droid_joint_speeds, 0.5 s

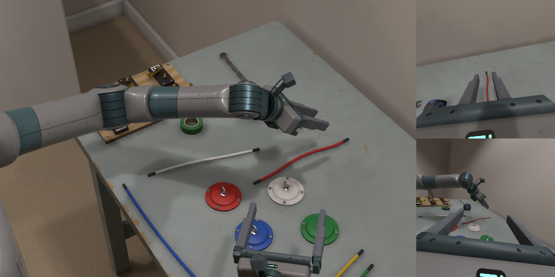R joints 24 27 -20 124 -124 46 -15, 637 -61 220, 63 77 -7, 77 -62 12, 128. L joints 61 27 -52 85 -158 71 47, 886 215 133, 80 4 -60, 5 -100 0, 38. Torso joints 661. Camera 165 -744 1293, 28 63 -72, 91 -42 -2

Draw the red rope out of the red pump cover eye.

[0.00, 0.00, 0.00, 0.00, 0.00, 0.00, 0.00, 0.00, 0.00, 0.00, 0.00, 0.01, 0.00, 0.01, 0.00, 0.70, 0.000]
